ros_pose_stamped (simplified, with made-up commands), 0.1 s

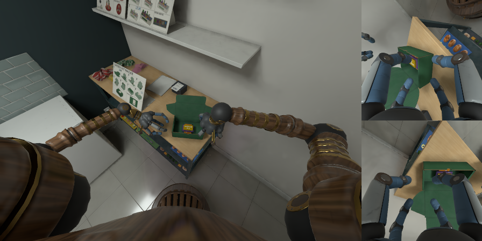R 516 -131 219, 34 -1 -94, 67 70 24, 80, tips 0 -50 179, 50 0 179, 0 50 179, -50 0 179. L 555 174 116, -2 -79 -61, -70 45 -56, 80, tips 0 50 179, 50 0 179, 0 -50 179, -50 0 179. Base. Head 5 55. Camera 107 8 861, 57 5 -82, 9 -100 0
right_pose: {position: {x: 0.5162, y: -0.1307, z: 0.2194}, orientation: {x: 0.382, y: 0.908, z: 0.062, w: 0.162}}
right_gripper: {position: 0.0799}
right_thumb: {thumb_x: 0.0000, thumb_y: -0.0499, thumb_z: 0.1790}
right_index: {index_x: 0.0499, index_y: 0.0001, index_z: 0.1791}
right_middle: {middle_x: -0.0001, middle_y: 0.0496, middle_z: 0.1787}
right_ring: {ring_x: -0.0497, ring_y: -0.0002, ring_z: 0.1789}
left_pose: {position: {x: 0.5549, y: 0.1738, z: 0.1159}, orientation: {x: 0.333, y: -0.834, z: 0.405, w: 0.174}}
left_gripper: {position: 0.0798}
left_thumb: {thumb_x: 0.0000, thumb_y: 0.0498, thumb_z: 0.1790}
left_index: {index_x: 0.0496, index_y: 0.0004, index_z: 0.1789}
left_middle: {middle_x: 0.0000, middle_y: -0.0496, middle_z: 0.1791}
left_ring: {ring_x: -0.0496, ring_y: -0.0002, ring_z: 0.1788}
base: {forward: 0.0000, left: 0.0000, turn_left: 0.000}
head: {pan: 0.086, tilt: 0.959}

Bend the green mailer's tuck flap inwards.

right_pose: {position: {x: 0.5425, y: -0.0952, z: 0.2432}, orientation: {x: 0.380, y: 0.899, z: 0.080, w: 0.201}}
right_gripper: {position: 0.0795}
right_thumb: {thumb_x: 0.0000, thumb_y: -0.0499, thumb_z: 0.1784}
right_index: {index_x: 0.0500, index_y: 0.0001, index_z: 0.1791}
right_middle: {middle_x: -0.0001, middle_y: 0.0497, middle_z: 0.1787}
right_ring: {ring_x: -0.0498, ring_y: -0.0002, ring_z: 0.1788}
left_pose: {position: {x: 0.5872, y: 0.1518, z: 0.0970}, orientation: {x: 0.323, y: -0.804, z: 0.459, w: 0.195}}
left_gripper: {position: 0.0800}
left_thumb: {thumb_x: 0.0000, thumb_y: 0.0496, thumb_z: 0.1789}
left_index: {index_x: 0.0498, index_y: 0.0003, index_z: 0.1791}
left_middle: {middle_x: 0.0000, middle_y: -0.0503, middle_z: 0.1788}
left_ring: {ring_x: -0.0501, ring_y: -0.0002, ring_z: 0.1791}
base: {forward: 0.0000, left: 0.0001, turn_left: 0.001}
